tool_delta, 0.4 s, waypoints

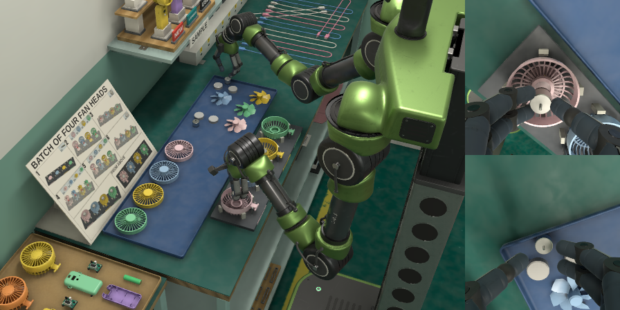R -17 1286 1860, 0 100 0, 81 0 -59, 29, tips 0 -24 145, 12 23 146, -12 23 147. L 13 1269 1215, -1 100 0, -32 0 95, 15, tips 0 17 145, 12 -16 147, -12 -15 147. Base. Camera 1348, 0 68 73, 100 0 0

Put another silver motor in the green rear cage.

R501499531500500500501t500499500i500501500m500500500 L497502520501500501486t500494498i500505498m500505498 B500500500
